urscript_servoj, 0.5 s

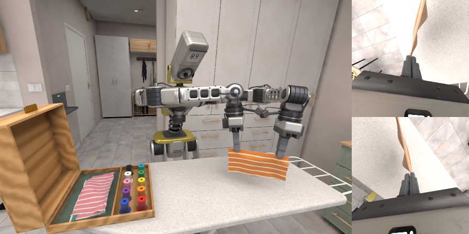R joints 99 -3 -87 66 87 -87 12, 506 89 1046, 21 7 -98, 83 -55 13, 2. L joints 99 31 -90 60 99 -90 -94, 585 207 1045, 7 -13 -99, -82 55 -13, 2. Torso joints 421. Base. Camera 976 -290 1310, -93 27 -26, 27 96 2
servoj([1.7215, -0.0523, -1.5253, 1.1447, 1.5255, -1.5252, 0.2034]) # right
rq_move(251) # right
servoj([1.7209, 0.5413, -1.5757, 1.0511, 1.7299, -1.5696, -1.6450]) # left
rq_move(251) # left
set_torso([0.421])
set_base([0.000, 0.000, 0.0000])

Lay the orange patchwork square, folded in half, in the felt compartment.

servoj([1.7217, -0.0507, -1.5255, 1.1464, 1.5253, -1.5264, 0.2041]) # right
rq_move(255) # right
servoj([1.7206, 0.5412, -1.5753, 1.0539, 1.7286, -1.5677, -1.6428]) # left
rq_move(255) # left
set_base([0.000, 0.000, -0.3092])
